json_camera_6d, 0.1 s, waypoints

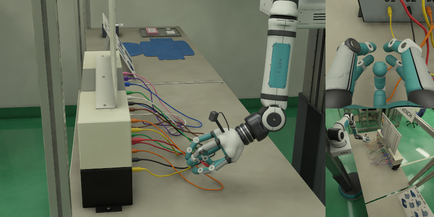R 89 158 1393, -85 52 9, 35 42 84, 28, tips 0 -25 147, 24 -7 146, 12 16 146, 13 -17 93, -19 -6 147. Base. Camera 716, 0 -94 -35
{"arm": {"position": [0.089, 0.158, 1.393], "rotation": [-0.400, -0.740, 0.540, 0.349, 0.422, 0.837], "gripper": 0.028, "thumb": [0.000, -0.025, 0.147], "index": [0.024, -0.007, 0.146], "middle": [0.012, 0.016, 0.146], "ring": [0.013, -0.017, 0.093], "little": [-0.019, -0.006, 0.147]}, "base": [0.000, 0.000, 0.000]}

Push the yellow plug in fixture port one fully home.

{"arm": {"position": [0.050, 0.171, 1.391], "rotation": [-0.389, -0.745, 0.542, 0.323, 0.441, 0.838], "gripper": 0.028, "thumb": [0.000, -0.025, 0.147], "index": [0.024, -0.008, 0.146], "middle": [0.012, 0.017, 0.146], "ring": [0.013, -0.017, 0.094], "little": [-0.020, -0.007, 0.146]}, "base": [0.000, 0.000, 0.000]}
